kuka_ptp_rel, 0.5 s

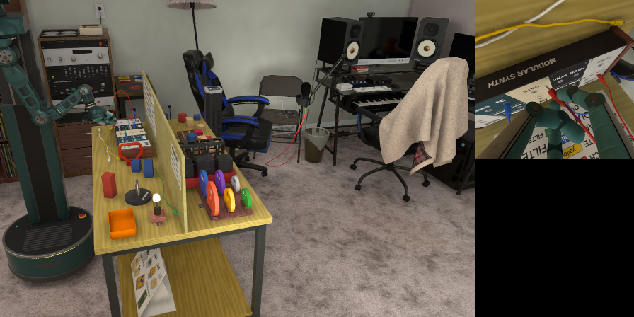R joints -91 11 114 -15 -111 -47, 67 452 930, -23 65 -72, -66 44 61, 20, tips 0 28 103, 11 6 150, -11 7 150. Torso joints 713. Base. Camera 2300 407 1792, -84 31 -45, 33 94 3

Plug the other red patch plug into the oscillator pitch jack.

PTP_REL {A1 -2.45, A2 2.59, A3 -9.05, A4 13.99, A5 8.44, A6 18.09}
GRIP(4.7)
